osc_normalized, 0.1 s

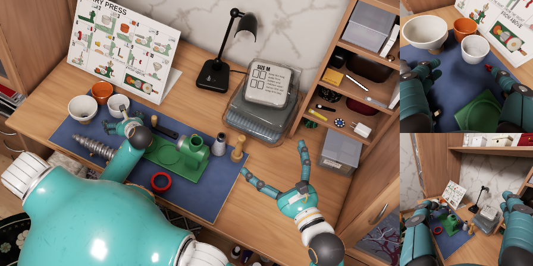R 312 -286 515, 66 75 -7, 74 -64 20, 126, tips 0 -75 146, 12 74 147, -12 74 147. L 472 256 87, 47 62 -63, 81 -58 3, 94, tips 0 56 145, 12 -55 146, -12 -55 146. Base. Camera -273 -296 1442, 51 18 -84, 44 -89 8

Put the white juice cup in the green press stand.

[0.000, 0.000, 0.000, 0.000, 0.000, 0.000, -1.00, 0.000, 0.000, 0.000, 0.000, 0.000, 0.000, 0.000, 0.000, 0.000, 0.013, -0.001, -0.005, -0.002, 0.019, 0.038, -0.49, 0.000, 0.000, 0.000, 0.000, 0.000, 0.000, 0.000, 0.000, 0.000, 0.000, 0.000, 0.000]
